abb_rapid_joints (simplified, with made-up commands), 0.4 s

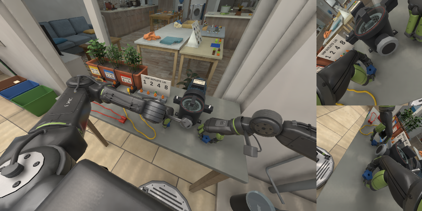R joints 83 49 -91 117 93 -50 -17, 394 -78 25, 1 0 -100, 16 99 0, 28, tips 15 26 124, 24 69 125, 6 69 125, -10 40 63, -21 39 57. L joints 81 45 -92 135 43 -90 91, 397 119 29, 0 0 -100, -100 0 0, 29, tips 15 -25 124, 24 -69 126, 6 -69 125, -10 -40 63, -21 -40 57. Torso joints 312. Base. Head 24 46. Camera 95 33 482, 63 28 -72, 41 -91 0
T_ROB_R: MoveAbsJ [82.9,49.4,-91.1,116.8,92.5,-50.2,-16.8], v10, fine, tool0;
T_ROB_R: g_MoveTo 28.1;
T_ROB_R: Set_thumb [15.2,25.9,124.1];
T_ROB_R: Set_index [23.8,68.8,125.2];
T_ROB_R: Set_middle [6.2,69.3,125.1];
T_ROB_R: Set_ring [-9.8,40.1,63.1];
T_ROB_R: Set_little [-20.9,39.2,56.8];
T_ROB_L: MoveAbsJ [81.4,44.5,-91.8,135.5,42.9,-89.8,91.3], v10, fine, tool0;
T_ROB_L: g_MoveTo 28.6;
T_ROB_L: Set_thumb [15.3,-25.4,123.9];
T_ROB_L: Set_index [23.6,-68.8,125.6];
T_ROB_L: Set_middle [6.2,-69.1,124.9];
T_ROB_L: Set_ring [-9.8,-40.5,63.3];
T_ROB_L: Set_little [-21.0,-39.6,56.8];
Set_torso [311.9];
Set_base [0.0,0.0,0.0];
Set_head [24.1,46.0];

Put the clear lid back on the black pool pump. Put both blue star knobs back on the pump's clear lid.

T_ROB_R: MoveAbsJ [84.1,49.3,-89.7,116.4,95.6,-52.2,-18.9], v40, fine, tool0;
T_ROB_R: g_MoveTo 12.7;
T_ROB_R: Set_thumb [16.9,43.8,119.2];
T_ROB_R: Set_index [22.7,57.9,123.1];
T_ROB_R: Set_middle [5.9,58.9,122.1];
T_ROB_R: Set_ring [-9.7,40.5,58.2];
T_ROB_R: Set_little [-20.6,39.2,53.3];
T_ROB_L: MoveAbsJ [82.8,43.9,-89.9,135.9,45.6,-92.4,92.8], v40, fine, tool0;
T_ROB_L: g_MoveTo 13.4;
T_ROB_L: Set_thumb [16.3,-44.2,119.0];
T_ROB_L: Set_index [22.6,-57.8,122.6];
T_ROB_L: Set_middle [6.2,-59.2,121.9];
T_ROB_L: Set_ring [-9.8,-40.5,59.3];
T_ROB_L: Set_little [-20.9,-40.1,53.2];
